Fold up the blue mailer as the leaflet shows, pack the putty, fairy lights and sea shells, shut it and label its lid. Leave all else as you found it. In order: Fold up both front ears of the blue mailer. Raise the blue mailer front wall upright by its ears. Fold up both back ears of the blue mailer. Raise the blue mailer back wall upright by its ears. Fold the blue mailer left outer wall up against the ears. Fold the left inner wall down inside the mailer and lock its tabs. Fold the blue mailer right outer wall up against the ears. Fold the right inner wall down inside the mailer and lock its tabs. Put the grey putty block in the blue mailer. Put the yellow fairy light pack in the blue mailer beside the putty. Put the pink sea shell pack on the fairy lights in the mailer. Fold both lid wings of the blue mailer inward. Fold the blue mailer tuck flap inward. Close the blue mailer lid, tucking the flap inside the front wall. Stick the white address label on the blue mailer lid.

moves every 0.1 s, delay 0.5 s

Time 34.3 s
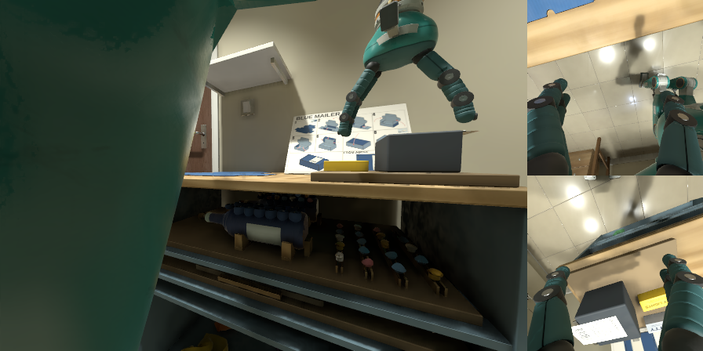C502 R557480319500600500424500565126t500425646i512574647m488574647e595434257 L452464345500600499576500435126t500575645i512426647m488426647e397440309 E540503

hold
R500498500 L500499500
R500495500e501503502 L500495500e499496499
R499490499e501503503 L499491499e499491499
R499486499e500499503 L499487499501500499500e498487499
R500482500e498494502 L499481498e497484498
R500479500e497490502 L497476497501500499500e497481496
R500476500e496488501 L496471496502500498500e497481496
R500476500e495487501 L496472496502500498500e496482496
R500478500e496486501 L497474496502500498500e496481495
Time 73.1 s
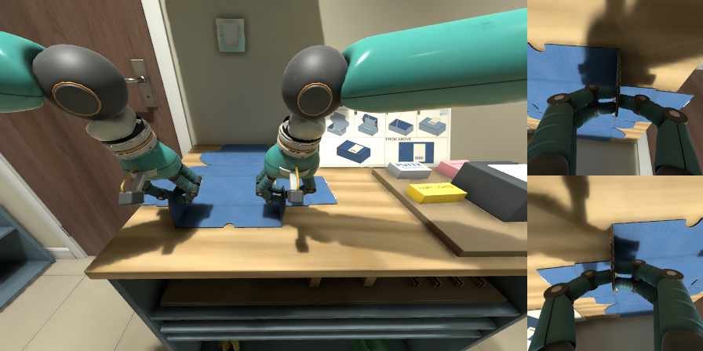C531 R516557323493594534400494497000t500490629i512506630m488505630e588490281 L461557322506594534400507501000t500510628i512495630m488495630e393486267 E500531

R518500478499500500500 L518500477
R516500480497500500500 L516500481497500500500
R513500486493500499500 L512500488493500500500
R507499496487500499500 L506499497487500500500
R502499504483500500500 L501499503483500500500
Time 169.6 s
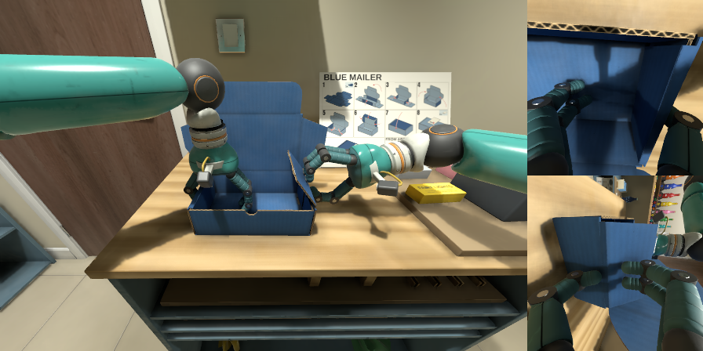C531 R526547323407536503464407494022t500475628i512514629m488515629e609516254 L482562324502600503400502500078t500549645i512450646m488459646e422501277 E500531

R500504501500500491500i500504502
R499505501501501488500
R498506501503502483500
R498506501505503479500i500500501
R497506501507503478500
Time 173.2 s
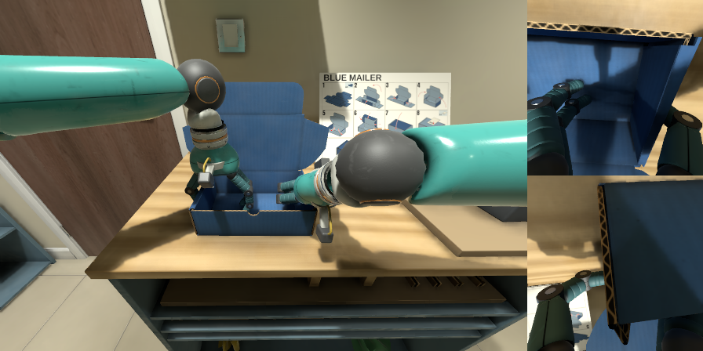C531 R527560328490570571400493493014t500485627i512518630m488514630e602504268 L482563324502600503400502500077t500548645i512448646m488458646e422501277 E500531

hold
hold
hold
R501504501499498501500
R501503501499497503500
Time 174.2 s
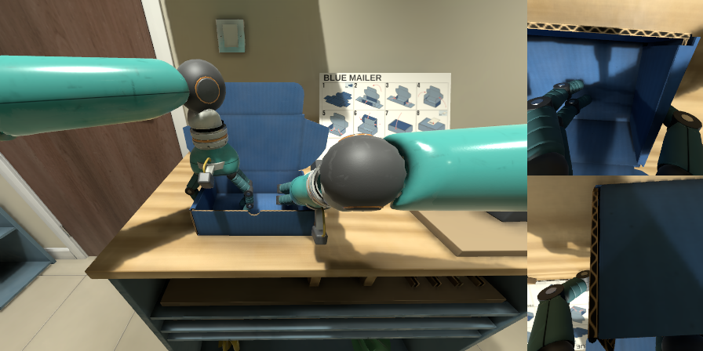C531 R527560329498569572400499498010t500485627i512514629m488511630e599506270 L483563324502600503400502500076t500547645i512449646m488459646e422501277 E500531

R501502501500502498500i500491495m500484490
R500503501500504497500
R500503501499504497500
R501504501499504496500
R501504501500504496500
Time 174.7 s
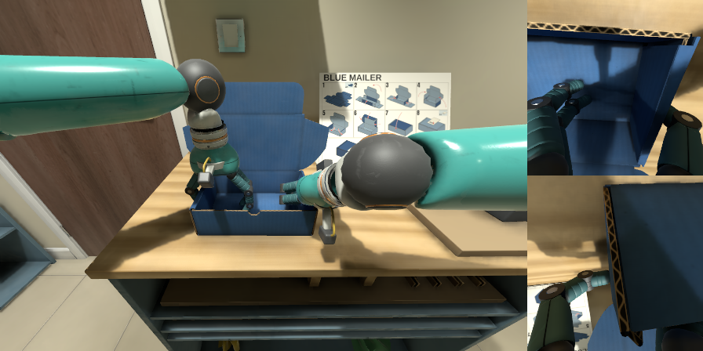C531 R527560329489569572401493491009t500487627i512514631m488512631e603505267 L482563324502600503400502500076t500547645i512449646m488459646e422501277 E500531

hold
hold
R501509501t500510495i500493497m500486491
R501514501501500500500t500508497i500495498m500488493e498504499
R501517501t500506498i500498499m500490494
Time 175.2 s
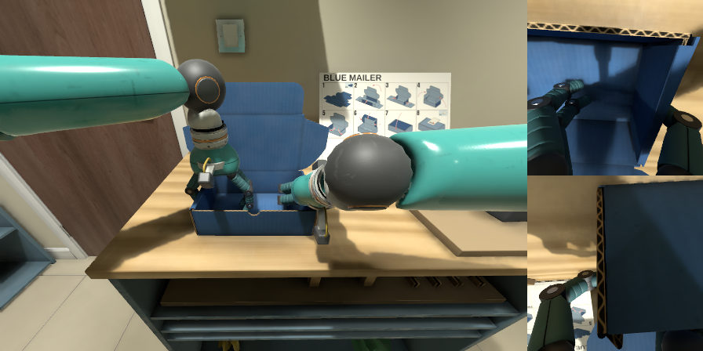C531 R527560329498569572400499498009t500487628i512513630m488511631e600506269 L483563324502600503400502500076t500547645i512449646m488459646e422501277 E500531

R501518500499501499500t500504499i500501501m500492496
R501519500t500504498i500500499m500495499
R501521500500501499500i500501500m500496499
R501519501t500504499
hold
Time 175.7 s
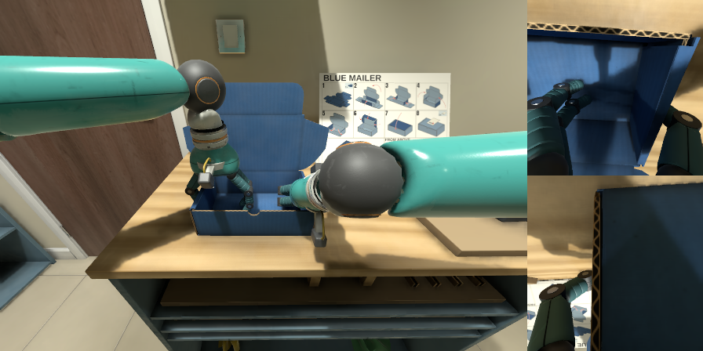C531 R527562329499568574400500499006t500487627i512511628m488509629e598507269 L482563324502600503400502500076t500547645i512449646m488459646e422501278 E500531

Rt500503499
Rm500497500
hold
hold
R502513501t500502499m500499499
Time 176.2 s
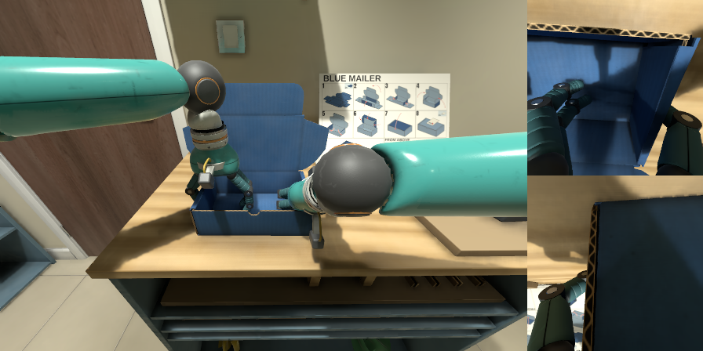C531 R527564329501571571400501500006t500486628i512511628m488508629e597507270 L482563324502600503400502500076t500547645i512449646m488459646e422501278 E500531

R502510501t500501500m500500499
R502507501505500500500t500499500i500502500m500502500
R502504501t500497500i500503500m500503500
R501502501505500501500t500496500i500505500m500504500
R501498500503500501500t500492500i500509501m500511500
R501488497493500500500t500493501i500508502m500511501
R501477496484500500500i500506502m500509501
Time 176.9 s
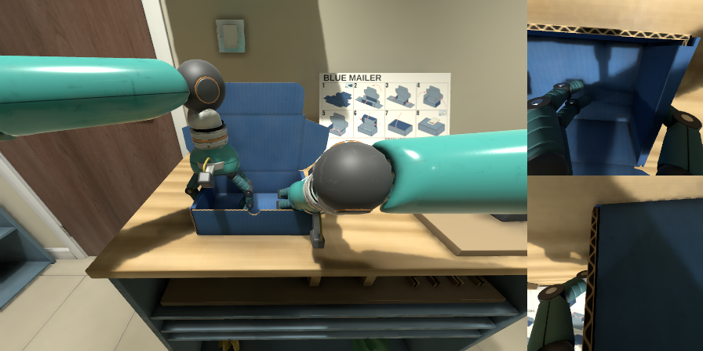C531 R527564329501572570400501500008t500485628i512511628m488508629e597507270 L483562324502600503400502500076t500547645i512449646m488459646e422501278 E500531

R500473495478500499500m500505501
R499476496476501497500i500502501
R496478497476502496500
R493480497476502495500m500501500
R486483498476502493500
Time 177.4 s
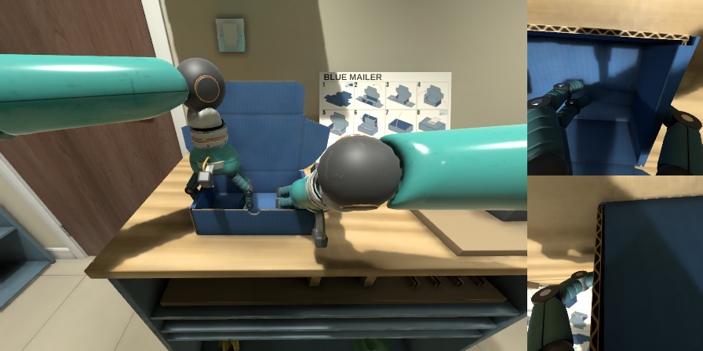C531 R528561328500574567400500500023t500478629i512519629m488518630e598505271 L482562324502600503400502500076t500547645i512449646m488459646e422501277 E500531

R481487499478502492500
R486493499487501495500
R495499500
R501502500499500500500
Lt500495500i500507501
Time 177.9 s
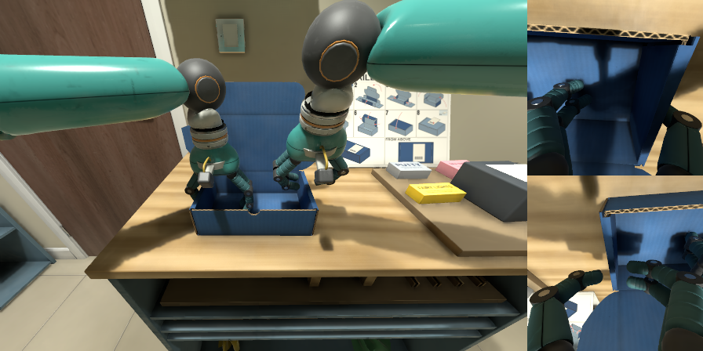C531 R526548325506595531400506501030t500476629i512522631m488522631e592492280 L482562324502600503400502500076t500547645i512449646m488459646e422501277 E500531

hold
hold
hold
R500502500
R500503500 Li500506501m500499501
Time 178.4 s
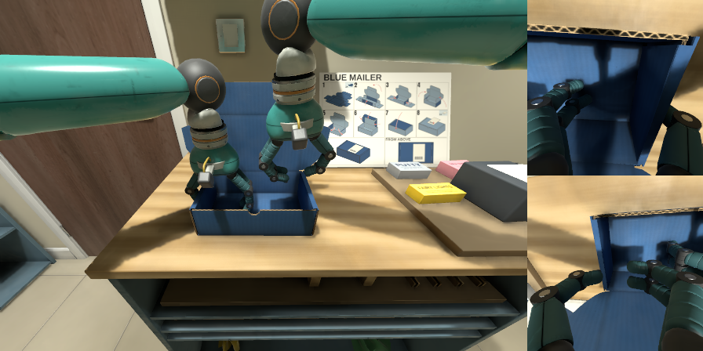C531 R521544324514598510401514501030t500476629i512522631m488523631e579488285 L482562324502600503400502500076t500547645i512449646m488459646e422501277 E500531

hold
Lt500496500
hold
hold
Rt500498502i500502502m500502502
Rt500488511i500513511m500513511
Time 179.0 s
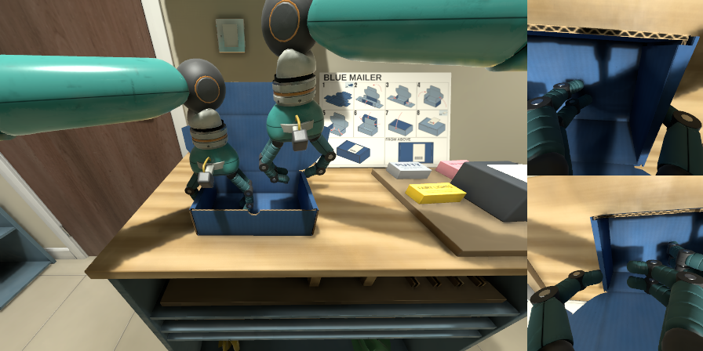C531 R521544324514599510401514501030t500476629i512522631m488523631e580488285 L482562324502600503400502500076t500547645i512448646m488459646e422501277 E500531

Rt500472517i500532517m500531517
Rt500459514i500540514m500539514
Rt500461506i500535506m500534506
hold
Rt500488498i500512498m500513498
Rm500507499
Ri500504499
R505495500500499500500t500509500i500491500m500490500 L497496498t500494500i500507501m500501500
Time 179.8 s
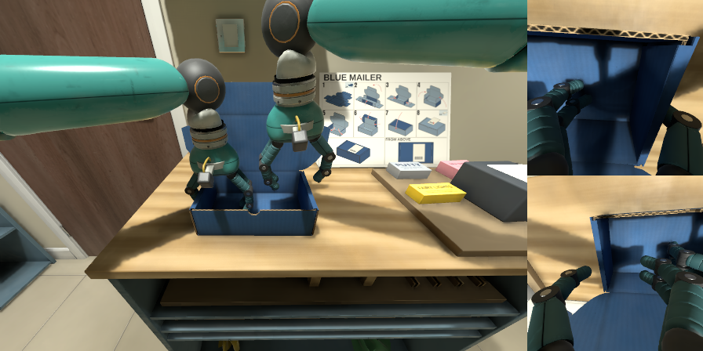C531 R521545324514599510401514501082t500451646i512550647m488550647e580488285 L482562324502600503400502500076t500547645i512449646m488459646e422501277 E500531

R514486500500496500500t500513500i500488500m500488500 L492477497e490486504
R522483503500491500500t500512500i500488500m500489500e523486498 L491457498i500506500m500501500
R527490507499484500500t500509499i500489499m500490499 L492450498t500504500i500501500m500495500
R528498510498479500500t500506500i500489500m500489500 L490461497500506500500
R526502511498479501500t500506500i500488500m500489500 L485479496501515499500
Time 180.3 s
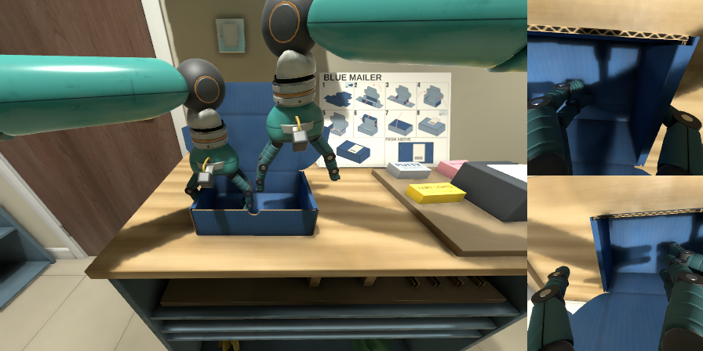C531 R521545324514599510401514501126t500425645i512573647m488574646e579488285 L482562324502600503400502500076t500547645i512449646m488459646e422501277 E500531

R515502507499488501500t500506500i500488500m500488500 L488494496501513499500
Rt500507500i500488500m500488500
Rt500508500i500495500m500489500
Rt500509500i500495500m500495500
R501500501500499500500t500509500i500496500m500496500 L499500500500501500500
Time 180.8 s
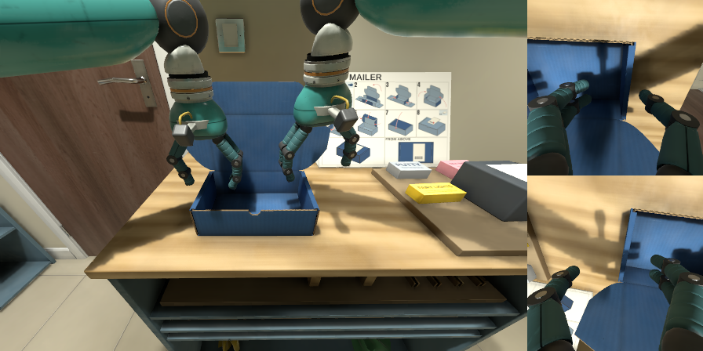C531 R533539326511599512403514478098t500441646i512555647m488556647e591483283 L478543323501600504400501504071t500544646i512456647m488456647e415491279 E500531

R513500505500490500500t500509500 L487498496502513499500
R528500512499478500500t500502500i500496500m500495500 L473496492504529498500
R534500514499474500500t500501500i500499500m500499500 L467496489504534497500
R532500513499476501500t500504500i500497500m500497500 L468497490503532497500
R531501513499477501500t500512499i500492499m500493499 L470498491503531498500
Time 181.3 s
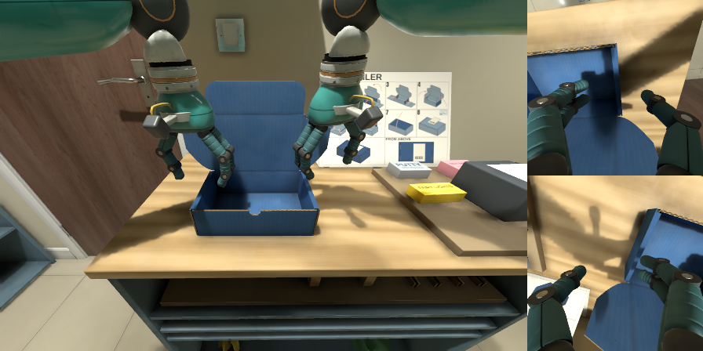C531 R537539328509599512406513468074t500451646i512543647m488541647e594482282 L475541321502600505401501515074t500546646i512455647m488455647e411490278 E500531

R530502513499477500500t500502500i500501500m500501500 L470497491504531498500
R529501513499477500500m500503500 L470497491504530498500
R529501513499477500500 L470498491503530498500
R529501513499477500500 L471498490503530498500
R530501513499477500500 L471497491503530498500
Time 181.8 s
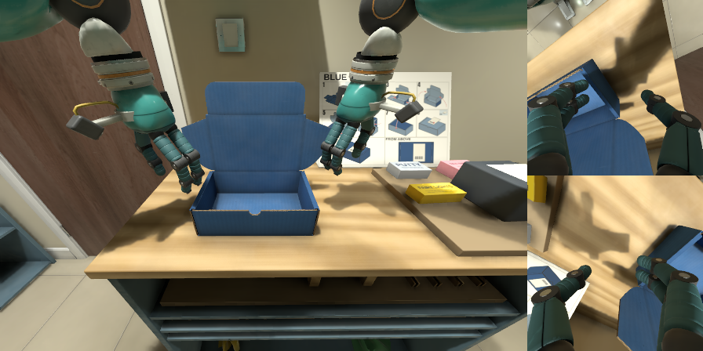C531 R550538333504599513422512438063t500458646i512538647m488538647e603480278 L462539318509599508418503557074t500546646i512455647m488455647e396487269 E500531

R529501513499477501500 L470497491503531498500
R529501513499477501500 L470498491503531498500
R529500513500477500500 L470498491504530498500
R528500513500477500500 L472497492504529497500
R519501508500484500500 L481498494502520498500
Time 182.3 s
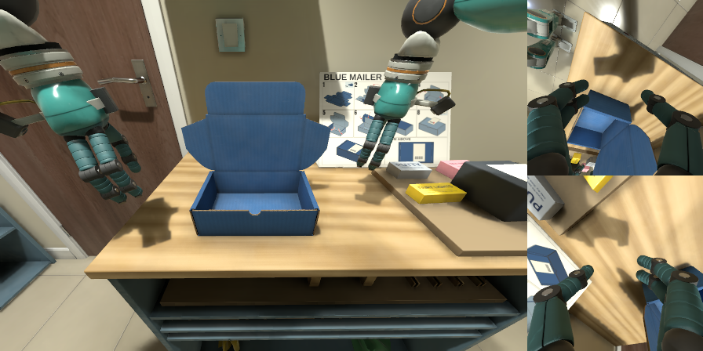C531 R566539340498599511456509411061t500460646i512539647m488538647e610478274 L446538312518598507462500593074t500546646i512455647m488455647e382482256 E500531

R507501503
L499501500500502501500
R500500500
hold
L500500500
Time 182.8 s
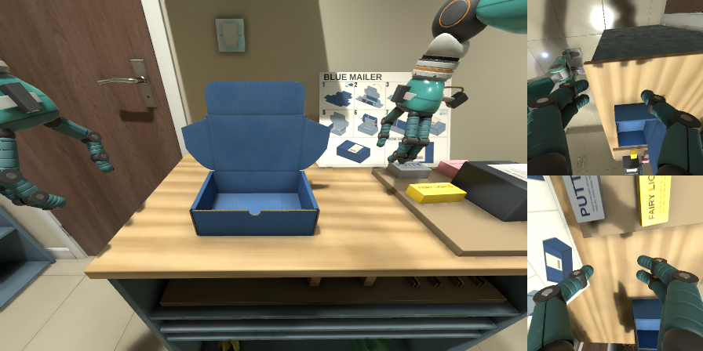C531 R582539347493599507497507400062t500460646i512539647m488539647e611477273 L430536308526597502517494598074t500546646i512455647m488455647e373476245 E500531

hold
R500499500 L500499500
hold
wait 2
Lt500501500i500498500m500499500
Lt500507502i500493501m500493501
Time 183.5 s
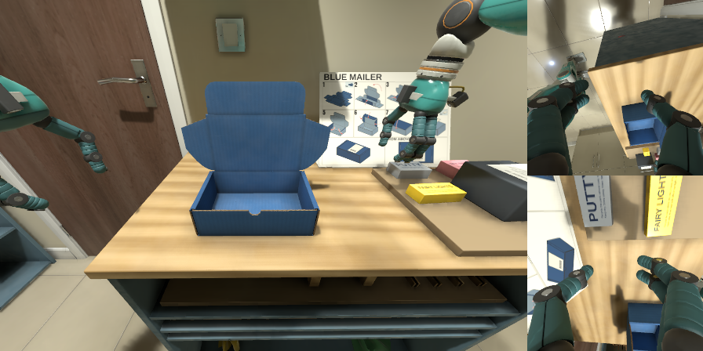C531 R583539348493599507503507400062t500460646i512539647m488539647e611477274 L429536307526597500525493597074t500546646i512455647m488455647e373476244 E500531

Lt500515503i500483502m500486502
Lt500523501i500477501m500476501
Lt500521499i500478499m500482500
Lt500513498i500486498m500485498
Lt500508497
Lt500504499
Lt500502499
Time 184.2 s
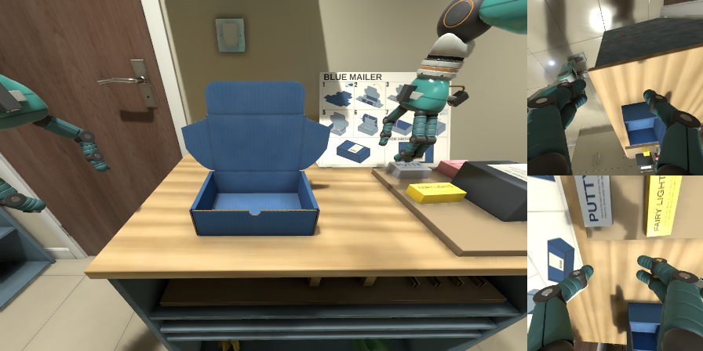C531 R583539348493599507502507400062t500460646i512539647m488539647e611477274 L428535307526597500525493597087t500553647i512448648m488448648e373476244 E500531

B501499500
B503494500
R500501500 B506486499
B510478499
L502500501 B513472499
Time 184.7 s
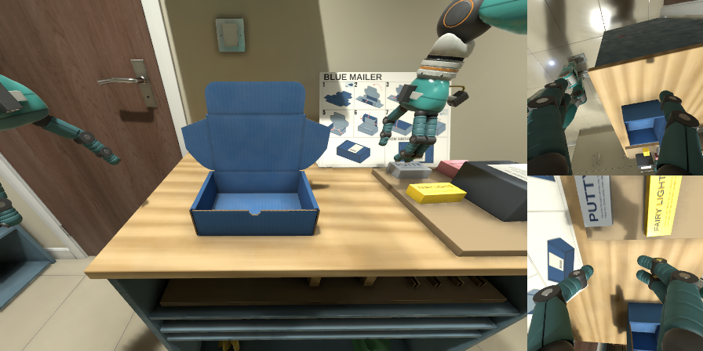C531 R583539348493599507502507400062t500460646i512539647m488539647e611477274 L428535307526597500525493597126t500575645i512426647m488427647e373476244 E500531

R502501501 B514470499
B514470499
B512473499
B510479499
B507486500
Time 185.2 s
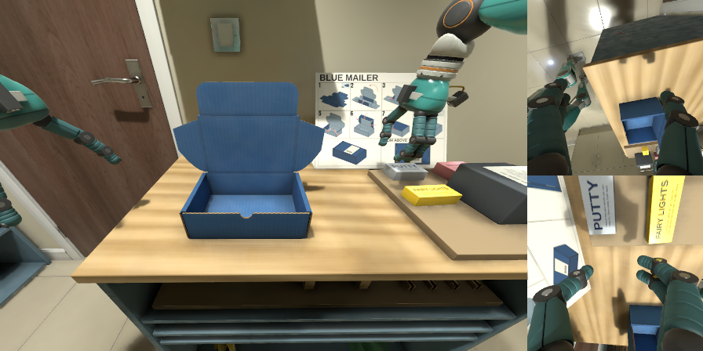C531 R583539348493599507502507400062t500460646i512539647m488539647e611477274 L429536307526597500525493597126t500575645i512426647m488426647e373476244 E500531

hold
hold
hold
hold
hold
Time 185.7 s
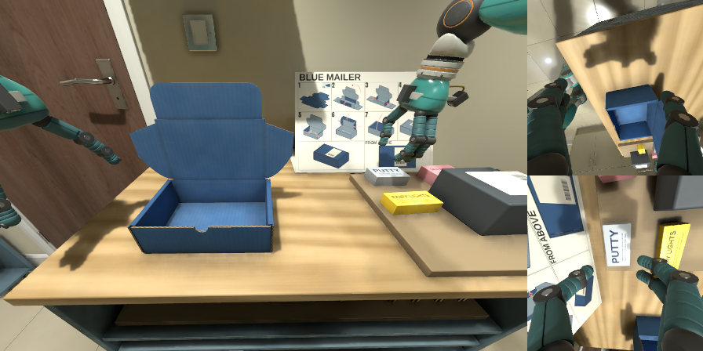C531 R583539348492599507502507400062t500460646i512539647m488539647e610477273 L428535307525597500525493597126t500575645i512426647m488426647e372476244 E500531

hold
hold
hold
R501517498 Lt500492500i500508500m500507500
R503533497 Lt500487500i500512500m500512500
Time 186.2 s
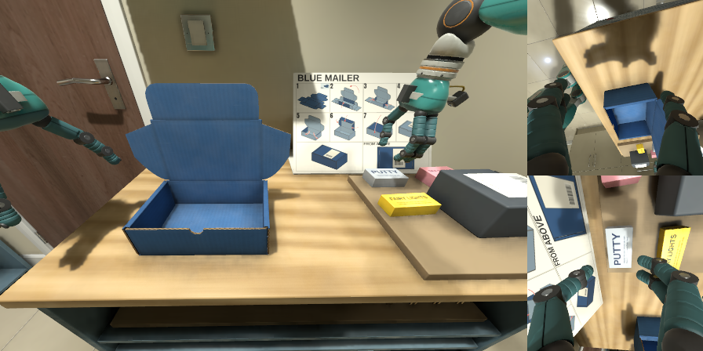C531 R583539348493599507502507400062t500460646i512539647m488539647e611477274 L428536307526597500525493597126t500575645i512426647m488426647e373476244 E500531

R503536497 Lt500488500m500511500
R501528498 Lt500491500i500509499m500510500
R500524498 Lt500493500i500510499m500511499
R500520499 Lt500494500i500510500m500511500
R500511500 Lt500495500i500511500m500511500
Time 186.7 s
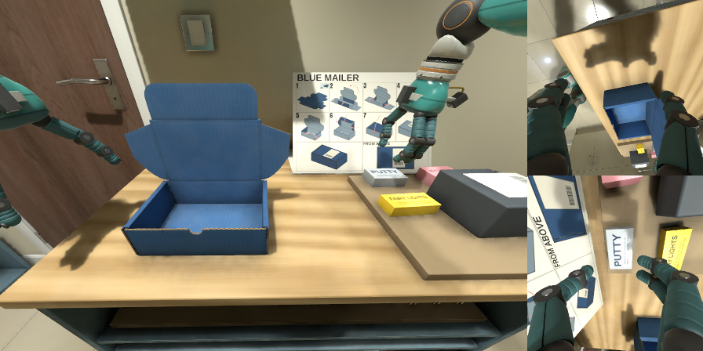C531 R583541348493599507502507400062t500460646i512539647m488539647e611478273 L428536307526597500525493597126t500573646i512428647m488427647e373476244 E500531

Lt500494500i500512500m500512500
Lt500493500i500511500m500512500
Lt500492500i500511500m500511500
Lt500492500i500512500m500512500
Rt500502500i500498500m500498500 Lt500492500i500512500m500512500
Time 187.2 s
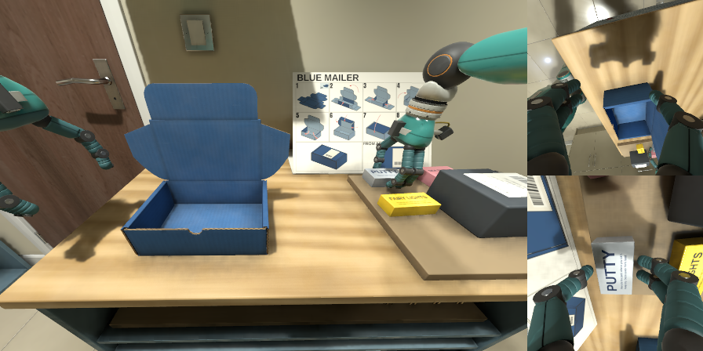C531 R584557347493599507502507400062t500460646i512539647m488539647e609486272 L428536307526597500525493597095t500557646i512445647m488446647e373476244 E500531

Rt500505500i500495500m500495500 Lt500491500i500512500m500512500
Lt500491500i500512500m500512500
Rt500505500i500495500m500495500 Lt500489500i500511500m500505500
Rt500505500i500495500m500495500 Lt500488500i500506500m500506500
Rt500505500i500495500m500495500 Lt500488500i500504500m500504500
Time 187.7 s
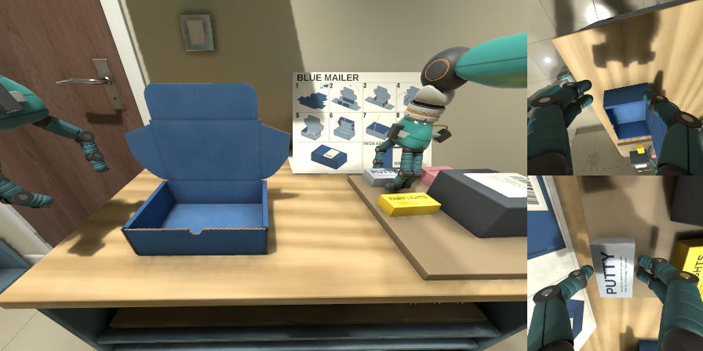C531 R584557347493599507502507400062t500460646i512539646m488539647e609486273 L428536307526597500525493597069t500548646i512461647m488462647e373476244 E500531

Rt500505500i500495500m500495500 Lt500497499m500502499
Rt500500499i500495500m500499500 Lt500492498i500507498m500508498
Rt500503499i500499500m500498500 Lt500494500i500501500m500501500
Rt500507498i500497499m500496499 Lt500493499i500504499m500504500
Rt500511498i500495499m500493499 Lt500501501i500497501m500498501
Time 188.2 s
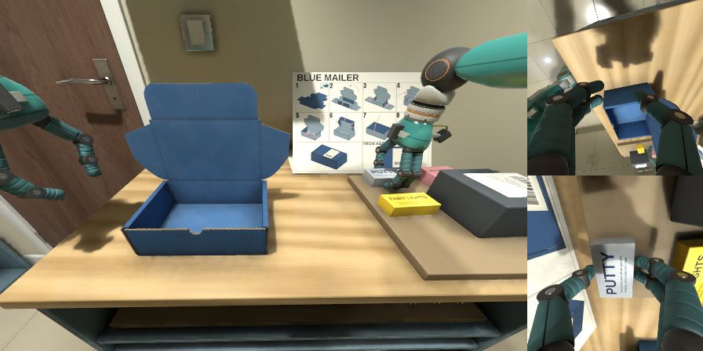C531 R584558347493599507502507400051t500466646i512534646m488533647e609486272 L428536307526597500525493597040t500533646i512477647m488475647e373476244 E500531

R500485501i500494499 Lt500499500
R500463500
R497447499i500493499m500492498 Lt500499500
R493448495
R487461491499508500500e506479499
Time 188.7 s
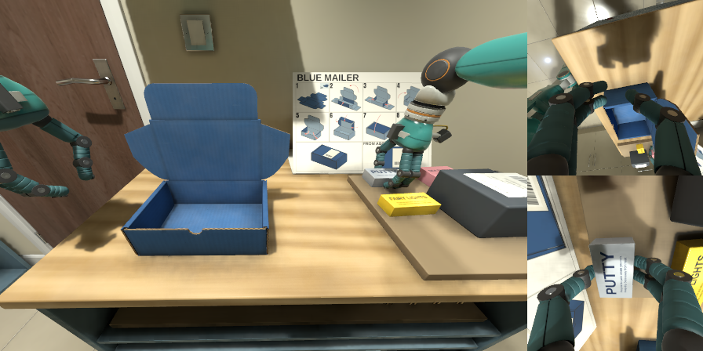C531 R584558347493599507502507400047t500467645i512531647m488531647e609486272 L428536307526597500525493597025t500523645i512481646m488481646e373476244 E500531

R481477487498520500500
R475489484498526500500
R470497481498527501500
R468499479498528501500
R468500478498528501500
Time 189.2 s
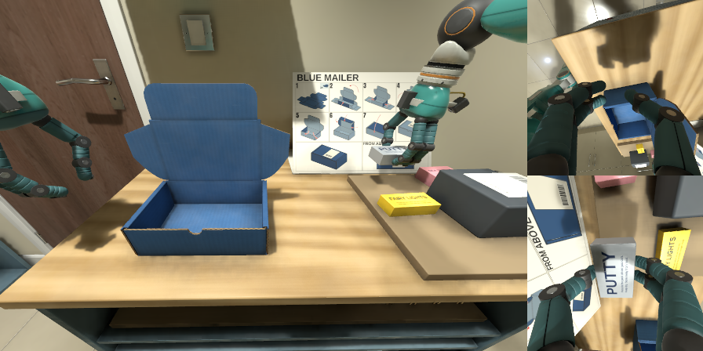C531 R583539346493599507502508400046t500469645i512532647m488531647e613478272 L428535307526597500525493597026t500522645i512479647m488480647e373476244 E500531

R468500479498528501500
R468500479498528501500
R468500479498528501500
R467500479498528501500
R467499479497528501500
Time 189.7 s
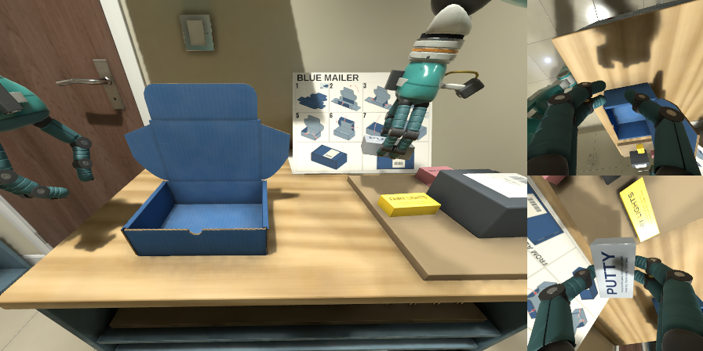C531 R569533337496600508459505409046t500469645i512531647m488531647e614475271 L428536307526597500525493597026t500522645i512479647m488480647e373476244 E500531

R468499479497528501500e485503510
R468500480498528500500
R467500482498527500500
R464500485499524500500
R461501487499520500500
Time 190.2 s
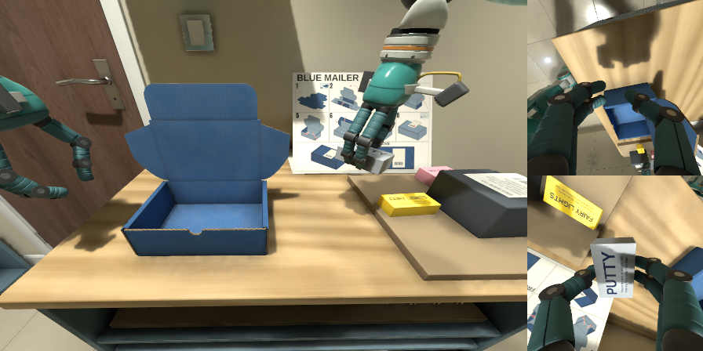C531 R551533325498600507419502442046t500469645i512531647m488531647e609478274 L428536307526597500525493597026t500522645i512479647m488480647e373476244 E500531

R456502491500513499500
R451503495501505498500
R448504498501501498500
R447504501501500498500
R448505502502500498500
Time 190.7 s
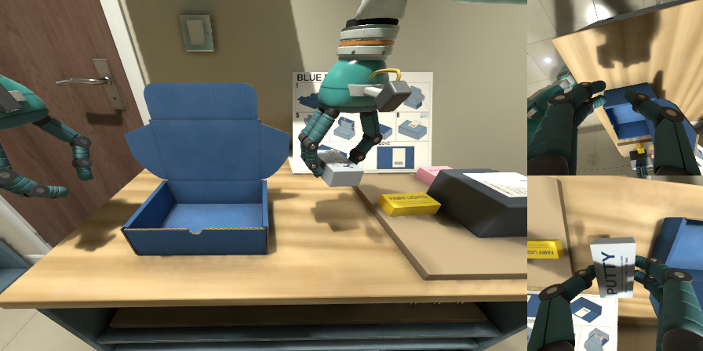C531 R533533315500600504401501488046t500469645i512531647m488531647e599481280 L428535307526597500525493597026t500522645i512479647m488480647e373476244 E500531

R449507502502500498500
R460519502501500498500
R476534501
R490531500
R498514500
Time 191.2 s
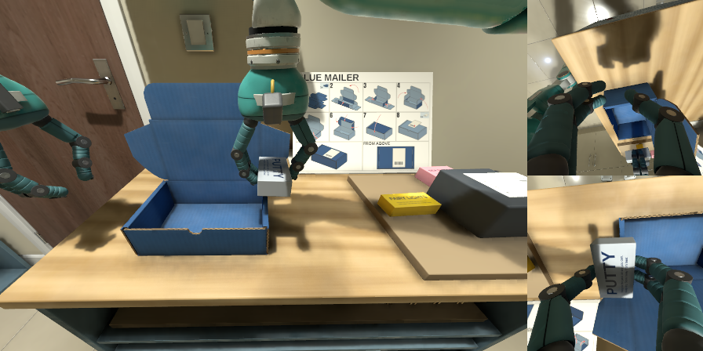C531 R506535313504600505400504500046t500469645i512531647m488531647e574483287 L428536307526597500525493597026t500522645i512479647m488480647e373476244 E500531

hold
hold
R499519501501499500500
R499537502
R500534501e496513495
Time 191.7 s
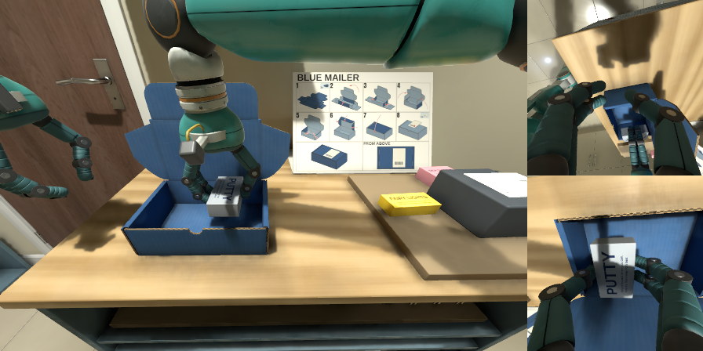C531 R489547314507600506400507500046t500469645i512532647m488531647e554487286 L428536307526597500525493597026t500522645i512479647m488480647e373476244 E500531

R500519501
R500508501
hold
hold
hold
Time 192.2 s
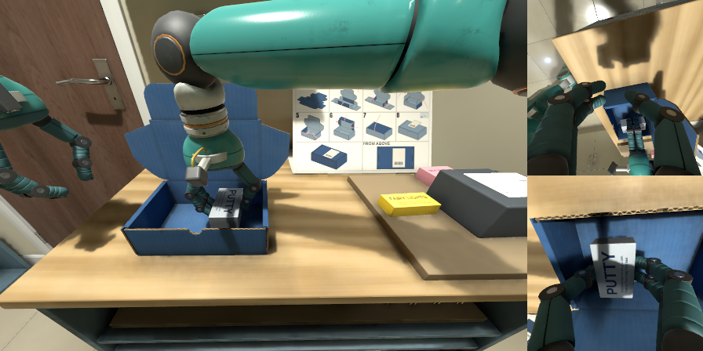C531 R488556314507600507400507499046t500469645i512531647m488531647e553492284 L428536307526597500525493597026t500522645i512479647m488480647e373476244 E500531

R500500499t500504499i500496499m500496499
Rt500499500i500499500m500499500
Rt500498500i500502500m500502500
R500499500t500498500i500503500m500503500
Rt500497500i500504500m500504500
hold
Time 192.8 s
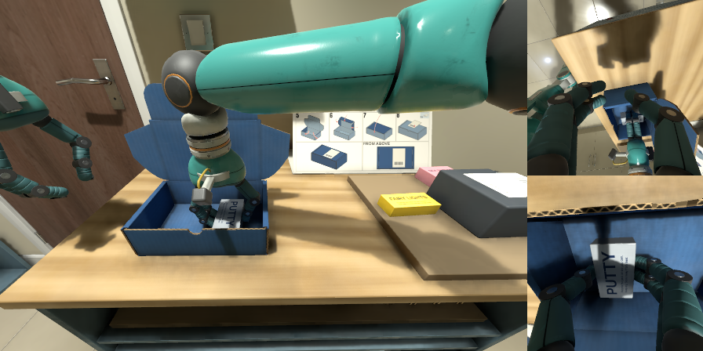C531 R488561315507599507400507499046t500468645i512532647m488531647e553493284 L428536307526597500525493597026t500522645i512479647m488480647e373476244 E500531

hold
hold
R500488500
R500465500
R503450500
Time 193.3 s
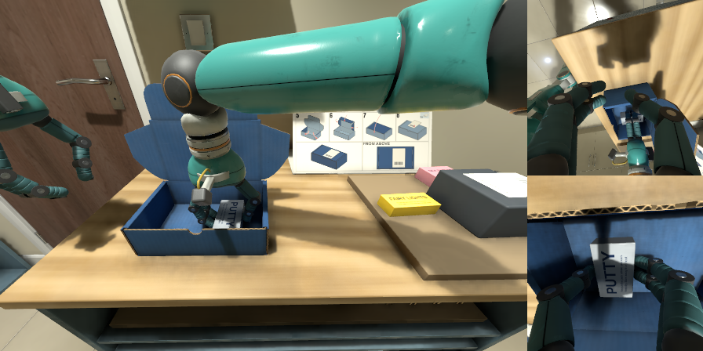C531 R488561314507599507400507499052t500465645i512534647m488534647e553493284 L428536307526597500525493597026t500522645i512479647m488480647e373476244 E500531

R508448500
R521458500499500501500
R537473499498500502500
R550487498498500502500
R554493498498500502500e556497495
R554495498498500502500
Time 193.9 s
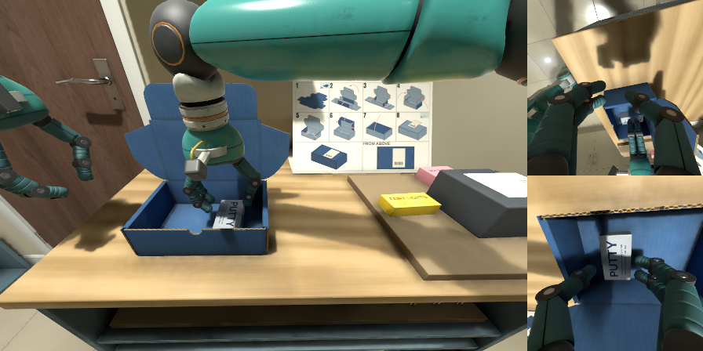C531 R489548314507599507400507499055t500464645i512536647m488536647e555487286 L428536307526597500525493597026t500522645i512479647m488480647e373476244 E500531

R554496499498500503500
R552498501498495502500
R547500503499487502500
R541502504499478502500
R537504505499472501500
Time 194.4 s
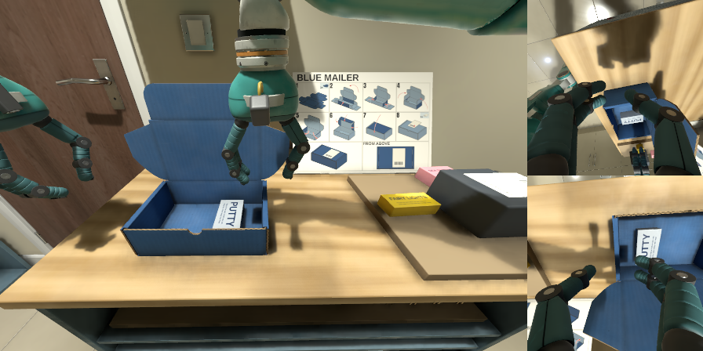C531 R509535314503600506400504499055t500464645i512536647m488536647e577482286 L428536307526597500525493597026t500522645i512479647m488480647e373476244 E500531

R535504507500468501500
R535505507500467501500
R535505507499467502500
R535505507499467502500
R534505508500467501500
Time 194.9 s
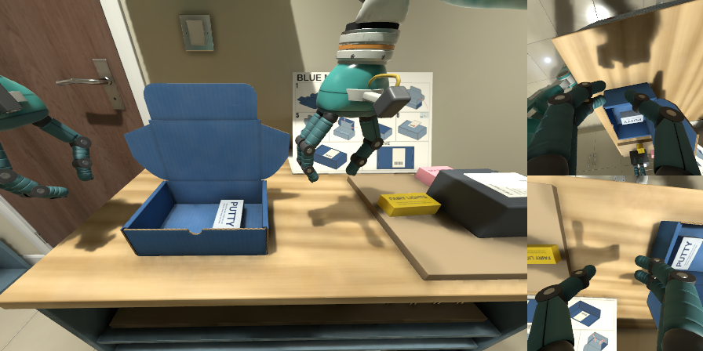C531 R536534314498600503402499480055t500464645i512536647m488536647e602481278 L428536307526597500525493597026t500522645i512479647m488480647e373476244 E500531

R534506508500467501500
R534505508500467502500
R535505507500467502500
R535506507500467501500
R534505507500467501500
